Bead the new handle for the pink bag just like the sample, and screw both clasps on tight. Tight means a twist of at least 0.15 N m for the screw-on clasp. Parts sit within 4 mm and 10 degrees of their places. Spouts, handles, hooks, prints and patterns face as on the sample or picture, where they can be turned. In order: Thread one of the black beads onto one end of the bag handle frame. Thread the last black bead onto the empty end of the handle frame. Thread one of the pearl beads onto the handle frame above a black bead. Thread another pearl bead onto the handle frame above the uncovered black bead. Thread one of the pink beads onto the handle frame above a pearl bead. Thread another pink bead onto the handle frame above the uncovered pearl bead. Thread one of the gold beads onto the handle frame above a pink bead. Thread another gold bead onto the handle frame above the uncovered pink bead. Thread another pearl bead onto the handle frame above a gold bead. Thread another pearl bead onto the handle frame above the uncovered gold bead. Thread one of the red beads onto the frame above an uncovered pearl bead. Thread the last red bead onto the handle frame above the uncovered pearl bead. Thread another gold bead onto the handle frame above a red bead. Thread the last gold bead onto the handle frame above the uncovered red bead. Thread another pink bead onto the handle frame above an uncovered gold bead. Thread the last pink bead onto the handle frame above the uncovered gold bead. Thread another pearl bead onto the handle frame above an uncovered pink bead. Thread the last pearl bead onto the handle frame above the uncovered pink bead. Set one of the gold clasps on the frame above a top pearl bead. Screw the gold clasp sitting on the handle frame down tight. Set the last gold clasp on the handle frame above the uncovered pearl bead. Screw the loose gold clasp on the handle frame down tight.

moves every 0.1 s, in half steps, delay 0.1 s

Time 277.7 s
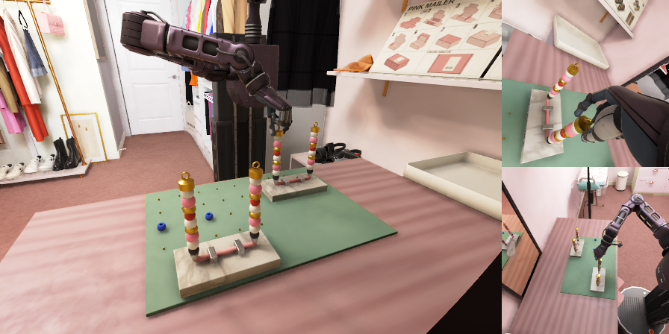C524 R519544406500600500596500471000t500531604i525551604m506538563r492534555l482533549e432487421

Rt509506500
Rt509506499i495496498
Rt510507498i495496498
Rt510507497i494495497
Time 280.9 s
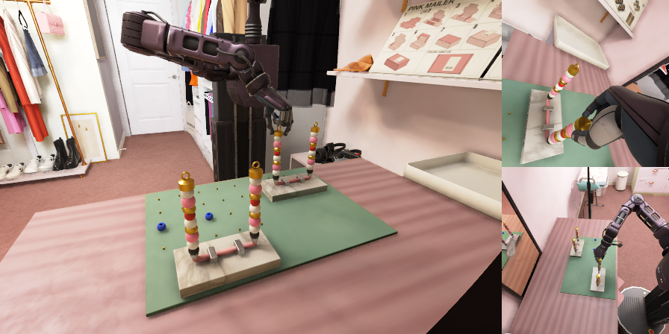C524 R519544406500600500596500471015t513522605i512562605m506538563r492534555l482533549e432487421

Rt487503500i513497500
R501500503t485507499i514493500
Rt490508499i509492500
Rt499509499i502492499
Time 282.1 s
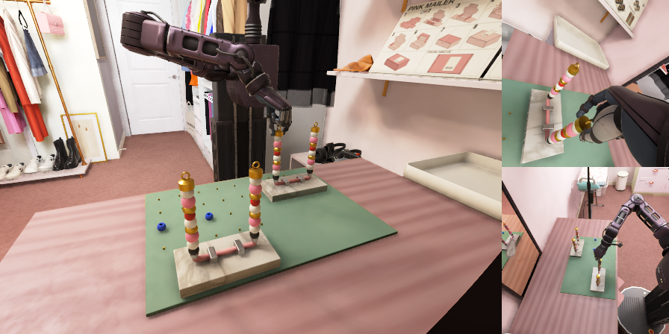C524 R519545406500600500596500471005t503529604i521554605m506538563r492534555l482533549e432487421

Rt512508497i494494498
Rt512509497i495493498
hold
Rt506508498i498493498
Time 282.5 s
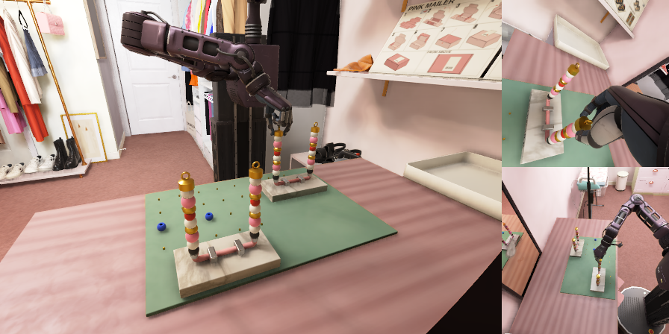C524 R519545406500600500596500472009t509526604i514557605m506538563r492534555l482533549e432487421

Rt505501499i498500499
Rt505495500i498505500
Ri498505500
Ri499504500
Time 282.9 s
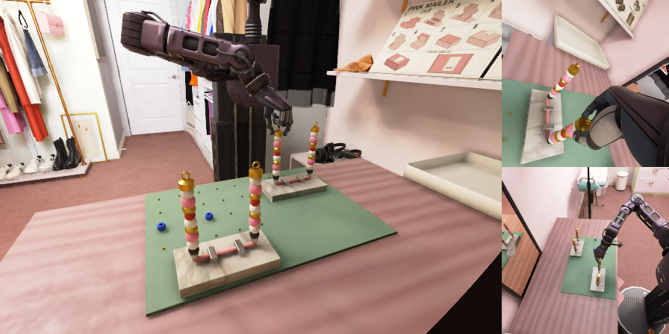C524 R519545406500600500596500471014t513523604i512561605m506538563r492534555l482533549e432487421

Rt499498500i500502500
Ri501501500
Rt501500500i500499500
Rt500499500
Rt500497500i500497500m500499500
Rt499497500l500500501
R502500501500498500500t499497500i500499500
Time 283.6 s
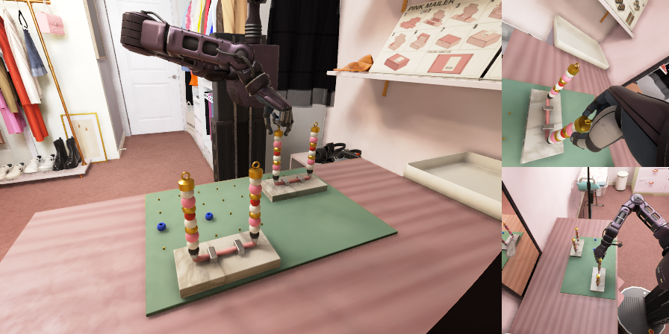C524 R519544406500600500596500471017t513519604i512561605m506537563r492534555l482533550e432487421

R502500501500494500500
R504498501500488500500
R504498501500478500500
R503498499500470500500
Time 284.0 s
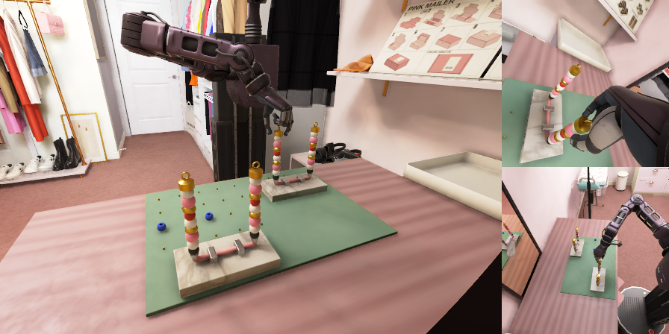C524 R519544406500600500597500477019t513518604i512561605m506537563r492534556l482533550e432487421

R503500499500466500500
R503498499500470500500
R502498501500476500500
R502498501500484500500
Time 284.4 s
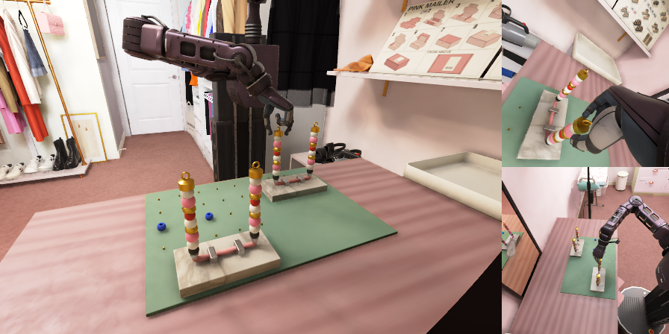C524 R519544405500600500600500498019t513518604i512561605m506537563r492534556l482533550e433490420

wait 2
R501500503500500500500
hold
Rt500502500i500498500
Rt500505500i500496500
Ri500496500
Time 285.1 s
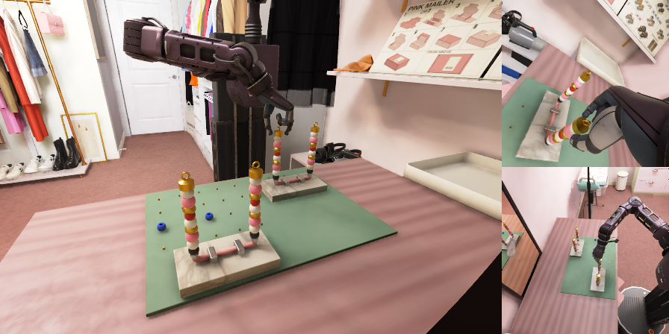C524 R520544405500600500600500503018t513519604i512560605m506537563r492534556l482533550e433491420

Rt500505500i500496500
Rt500504500i500496500
Rt500499500i501495500
Rt501510497i502490497m499500499r500500499l500500499
Rt503526490i505475490m500500497r500500497l500500498
Rt505539479i507464479
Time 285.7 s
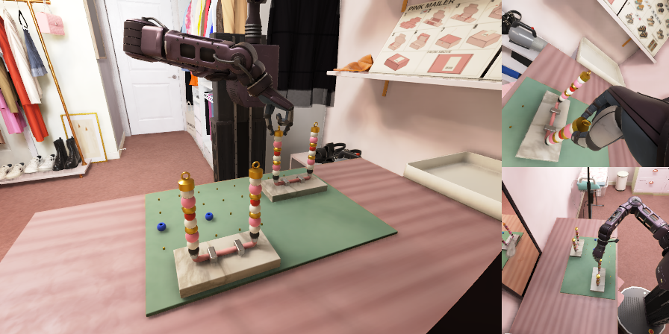C524 R520544405500600500600500503010t513523604i513555605m505537562r492534555l482533550e433491420

R501498503t505539478i508464478m500500497l501500498
Rt505539478i508463477m500500497r500500498l501501498
Rr500500498
Rm500500497r500500498l500500498
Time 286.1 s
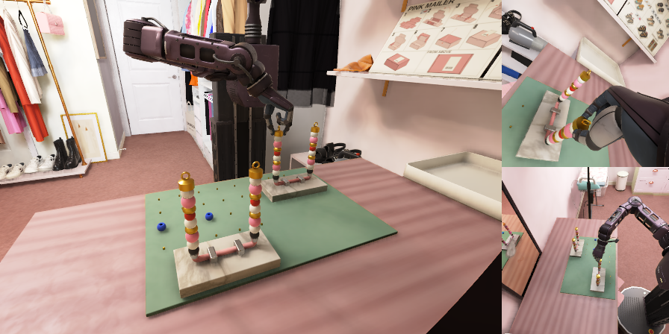C524 R519544405500600500600500503008t513525604i513555605m506537558r492534552l482534547e433491420

Rr500500498l500500498
hold
Rm500500498r500500498l500500498
R501500503
R501506503
R501510503500502500500m500500498r499501499l500501499
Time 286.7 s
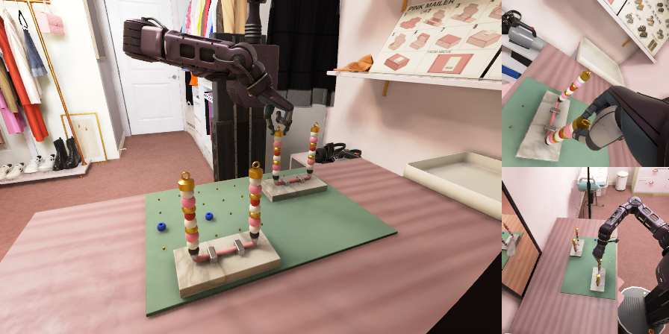C524 R519544405501600500600499503008t513525604i513555605m506537555r492534549l482534544e433491420

R501508503500506500500
R501508503501510503500
R504508501501514503500e499490502
R504508501500514500500i508462477m500501499r500501499e499488504
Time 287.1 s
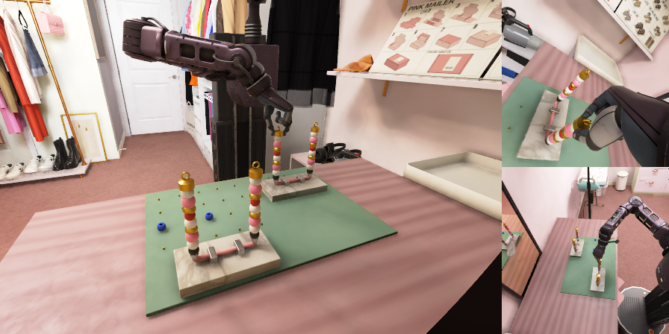C524 R519545405500600500600500497008t512525604i513554605m506537553r491535548l482535543e433490420

R502508501500514500500e499490504
R502506501500514500500e497496503
R502506501501514503500
R502508501502514501500
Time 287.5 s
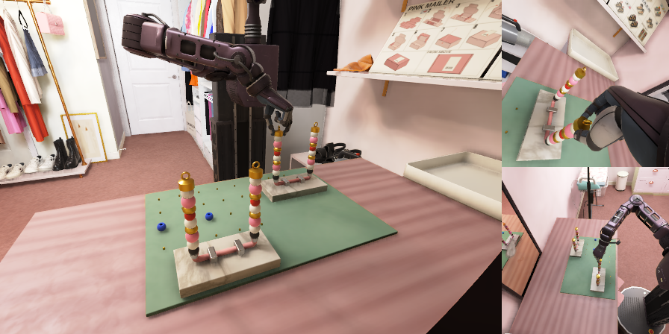C524 R519545406501600500599499488008t510526604i513555605m506538552r491536547l482535543e433488421

R502508501502514501500
R503506499500514500500
R503506499499514502500t511538478l500500499
R503506499499516502500
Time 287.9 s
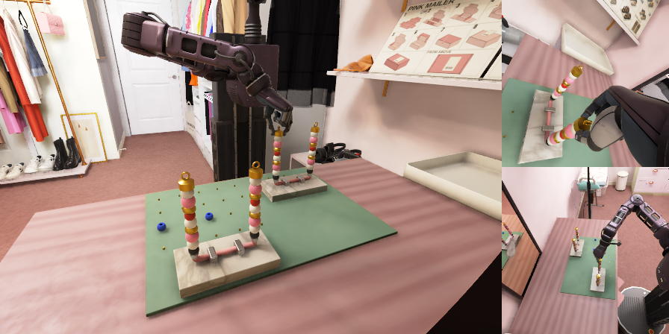C524 R519545406501600500598499478008t509526603i513554605m506538552r491536547l482535543e432487421

R503508499500516500500
R503506499500514500500
R503506499502514501500
R503506499501516503500
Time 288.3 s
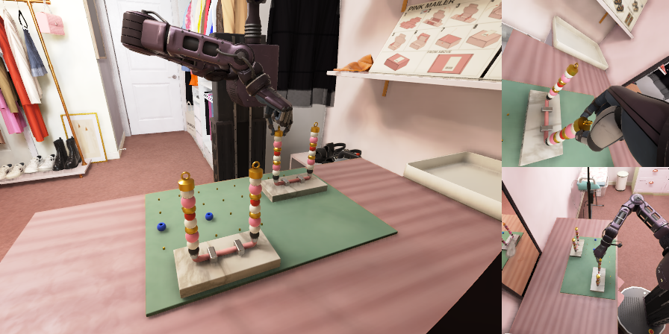C524 R520545406501600500595499469008t508526603i514554605m506538552r491536547l482535542e433487421

R501506498499516502500t513538478i507463478
R501506498500516500500
R501506498500516500500t514538478
R501508498502516501500
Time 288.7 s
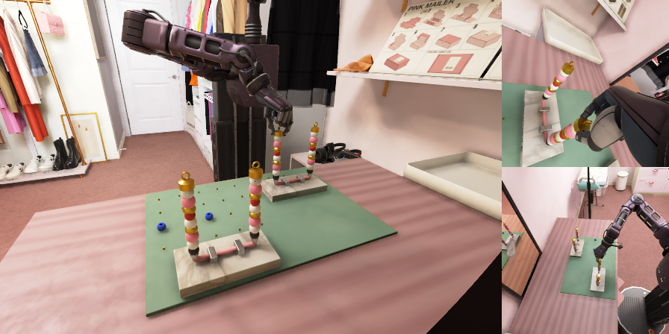C524 R520545406501600500591499459008t508526603i514554605m506538552r491536547l482535542e433486421

R501508498501514503500t514538477
R501506498499514502500
R503506499499516502500e503494499
R503506499500516500500
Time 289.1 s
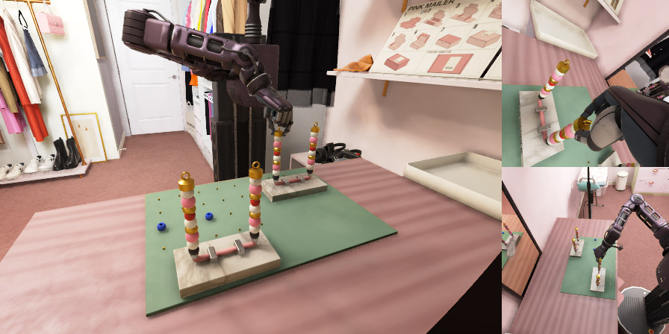C524 R520545406501600500587499451008t510526604i514554605m506538552r491536547l482535542e433486421

R502506501502516501500
R502506501502514501500
R503508499499512502500t514539477i508463478
R500506500500508500500
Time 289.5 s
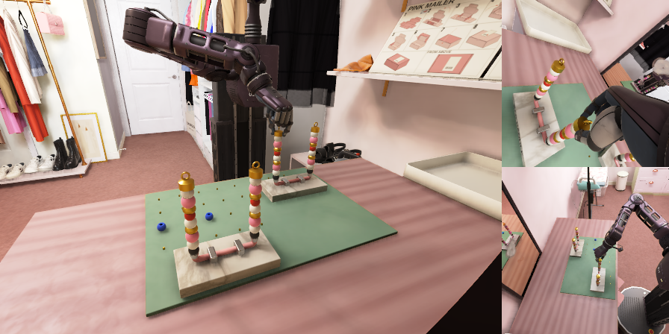C524 R520545406501600500583499444008t510526604i514554605m506538552r491536547l482535542e434485420

R500506500502506501500
R500508500502506501500
R502506501499506502500i509464479
R502506501499506502500
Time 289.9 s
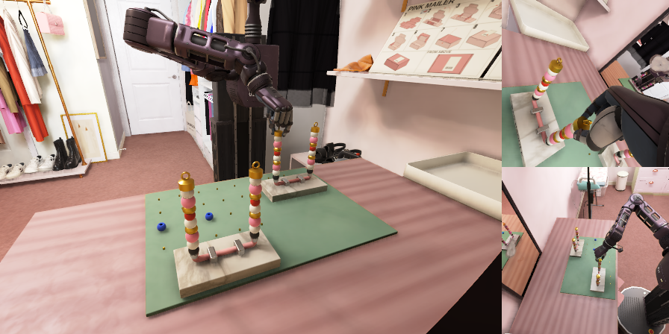C524 R520545405501600500581499441009t513525604i513554605m506538552r491536547l482535542e435485420

hold
hold
R502506501502506501500
R502508501502512501500
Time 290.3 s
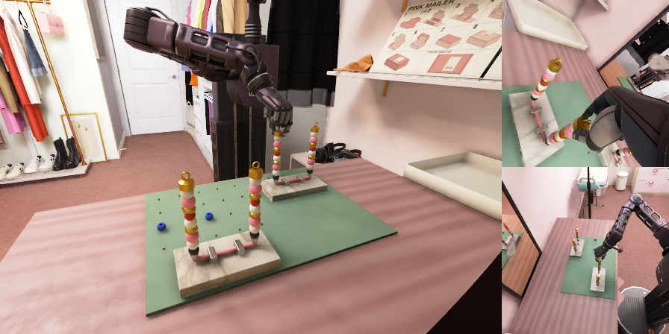C524 R520545405500600500580499439009t513525604i513554605m506538552r491536547l482535542e435485420

R502508501500516500500
R502506501500514500500
R502506501500512500500
hold
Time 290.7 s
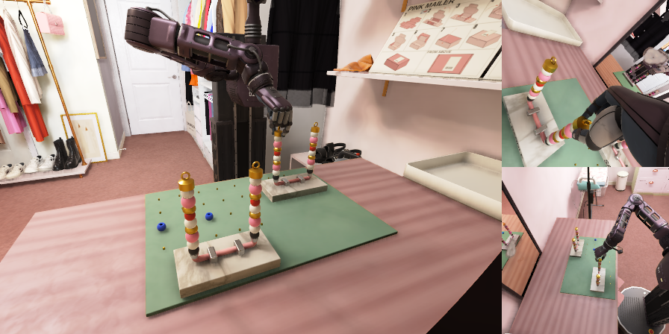C524 R519545405501600500575499434009t514525604i513554605m506538552r491536547l482535542e436485420

R502506501501506503500
R502506501501506503500
R502506501500508500500
hold
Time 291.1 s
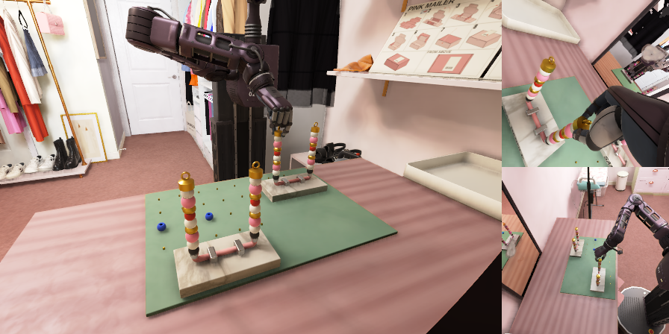C524 R520545405500600500572499431009t513525604i513554605m506538552r491536547l482535542e436485420

R502506501500506500500
R502506501502506501500
R502506501502508501500
R502500501500500500500
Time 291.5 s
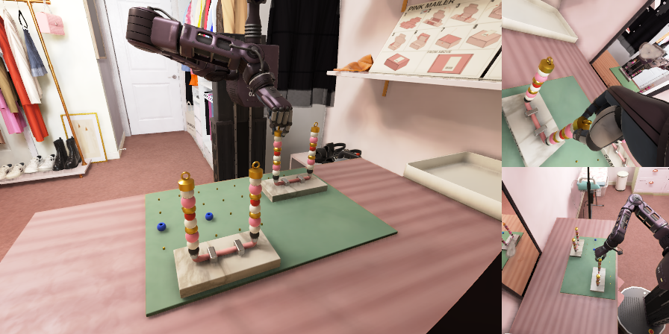C524 R520545405501600500570499429009t512525604i513554605m506538552r491536547l482535542e437485419

hold
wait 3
R502500501t510531485i506472486
R502498501501502503500t504512497i502489497
R502496501t500499500i500501500
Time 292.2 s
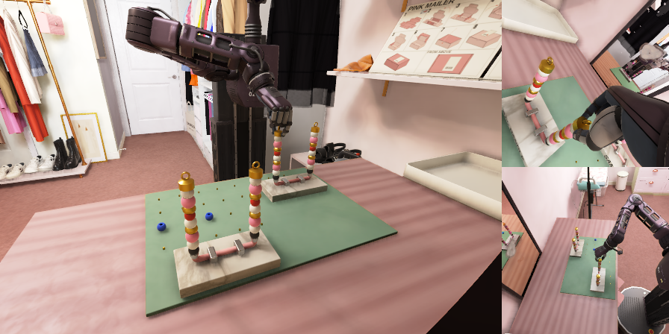C524 R520545405501600500571499430009t512525604i513554605m506538552r491536547l482535542e436485420

R502492501t500497500i500503500
R502478501t501496499i499505500
R497462501501500498500t502482499i500518500m500499504r500500503l501498502
R487444499504500495500t501470499i500528500m500499505r500499503l500499504
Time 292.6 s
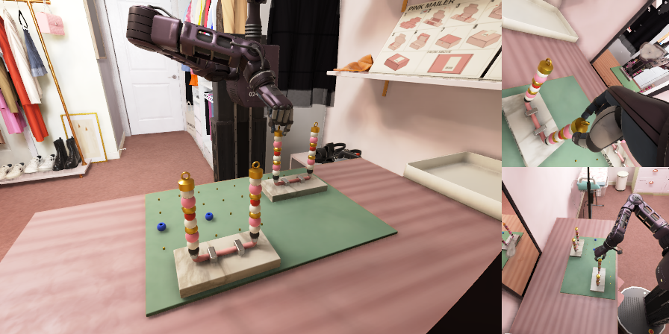C524 R520542405500600500571500430016t512520604i513559605m506538552r491536547l482535542e436483420

R472434495508500490500t500470499i500525500r500498506l500499503
R447434492514500486500t500482499i500516498m500500505r500500503l500499505
R432446493517500485500m500500505r500500503
R435470496513500488500r500500502
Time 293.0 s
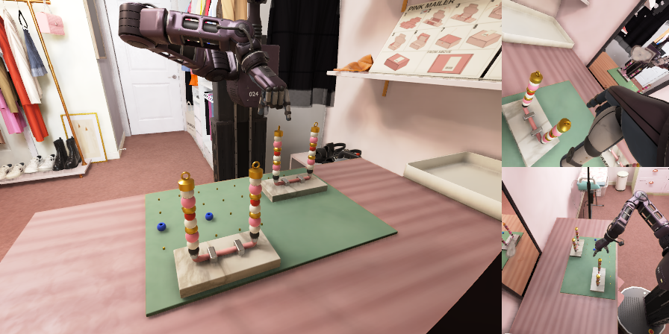C524 R514531404506600506571500429059t513490603i512586605m506537558r492534552l482533546e427483425

R453490499507500492500m500500503
R478500502r500500502l501500501
Rr500500501
hold
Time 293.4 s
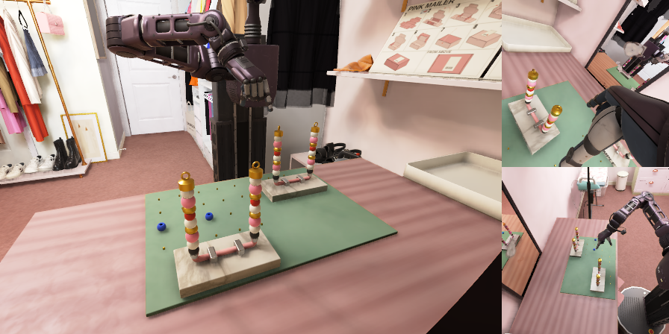C524 R504527404512598512571500429060t513489603i512586605m506537562r492534555l482532550e417488432

R502500501r500499501
hold
hold
hold
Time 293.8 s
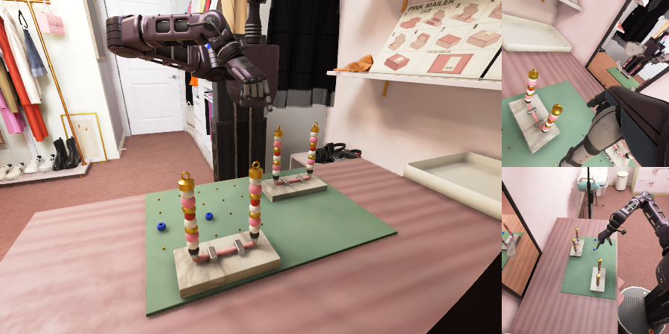C524 R504527404512599512571500429060t513489603i512586605m506537563r492534556l482532550e417488432

hold
hold
hold
hold
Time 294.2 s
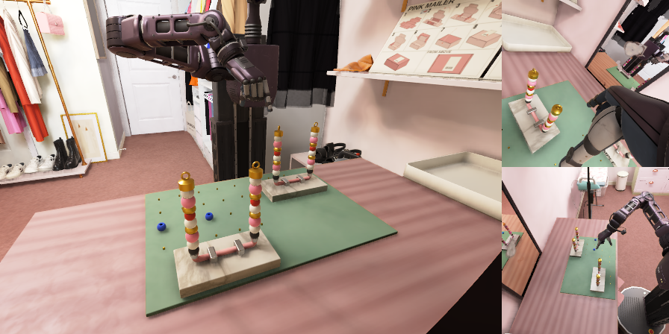C524 R504527404512599512571500429060t513489603i512587605m506537563r492533556l482532550e417488432

hold
hold
hold
hold
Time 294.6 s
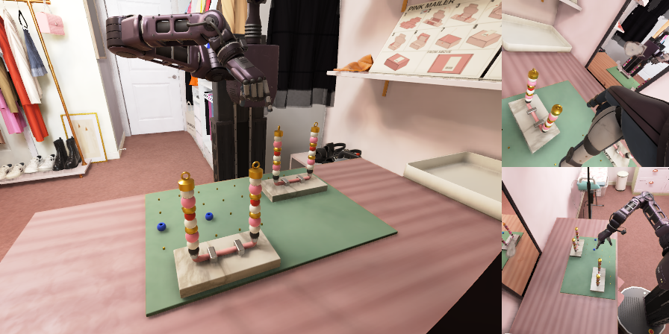C524 R504527404512599512571500429060t513489603i512587605m506537563r492533556l482532550e417488432

done
